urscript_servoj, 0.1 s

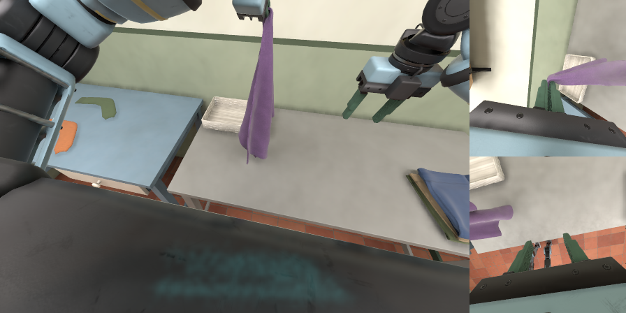R joints 98 39 -61 97 86 -114 55, 484 -227 379, 10 0 -100, 0 -100 0, 60. L joints 117 21 -71 96 57 -88 -28, 568 49 552, 82 -13 -56, -55 8 -83, 4. Torso joints 502. Base. Head 12 52. Camera 108 16 620, 60 13 -79, 21 -98 0
servoj([1.7144, 0.6842, -1.0572, 1.6981, 1.4985, -1.9932, 0.9637]) # right
rq_move(116) # right
servoj([2.0507, 0.3747, -1.2403, 1.6712, 0.9895, -1.5404, -0.4950]) # left
rq_move(247) # left
set_torso([0.502])
set_base([0.000, 0.000, 0.0000])
set_head([0.2081, 0.9076])

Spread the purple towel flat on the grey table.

servoj([1.6420, 0.6640, -1.0306, 1.6724, 1.4552, -2.0017, 0.9386]) # right
servoj([1.9687, 0.3629, -1.2134, 1.6509, 0.9505, -1.5384, -0.5225]) # left
rq_move(255) # left
set_torso([0.509])
set_head([0.2056, 0.9077])
